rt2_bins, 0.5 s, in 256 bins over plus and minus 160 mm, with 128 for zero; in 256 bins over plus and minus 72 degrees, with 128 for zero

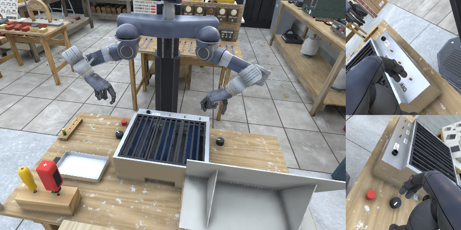R 330 -300 174, 0 0 -100, 34 94 0, 56, tips 15 11 124, 24 82 125, 6 82 125, -10 40 66, -21 39 59. L 400 218 172, 0 0 -100, 34 94 0, 66, tips 15 -6 125, 24 -87 126, 6 -87 125, -10 -40 66, -21 -39 60. Base. Camera 1214 -13 761, -79 4 -61, 2 100 4

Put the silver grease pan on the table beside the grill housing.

0 128 127 128 128 128 128 106 128 128 128 128 128 128 128 128 128 128 128 128 128 128 128 128 127 128 128 128 128 79 128 128 128 128 128 128 128 128 128 128 128 128 128 128 128 102 15 118
